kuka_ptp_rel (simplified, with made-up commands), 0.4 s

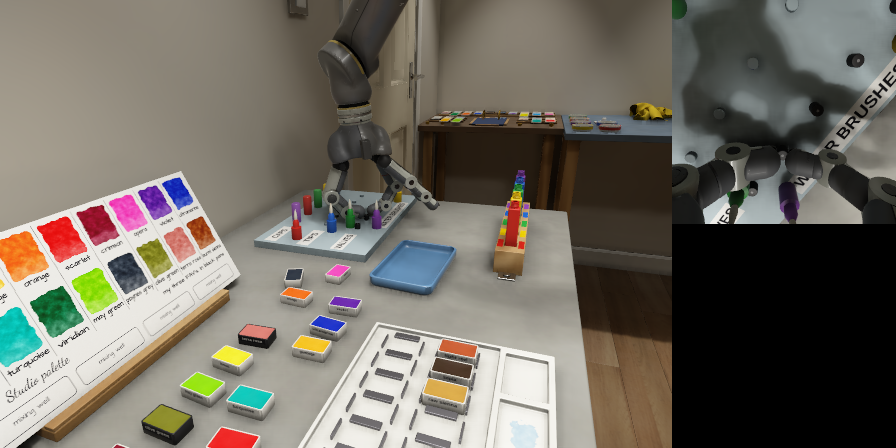R joints -54 63 -31 84 19 55 105, 568 322 24, -3 -10 -99, -29 -95 10, 3, tips 0 -15 158, 30 119 161, 0 11 160, -30 119 161. Torso joints 829. Base. Camera -135 738 302, 84 -42 -34, -46 -89 -4

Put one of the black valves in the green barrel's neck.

PTP_REL {A1 -1.71, A2 -4.67, A3 -1.36, A4 5.13, A5 -1.42, A6 0.03, A7 -0.82}
GRIP(0.0)
SET_index({index_x 0.0, index_y -11.2, index_z 7.1})
SET_ring({ring_x 0.0, ring_y -11.3, ring_z 7.3})
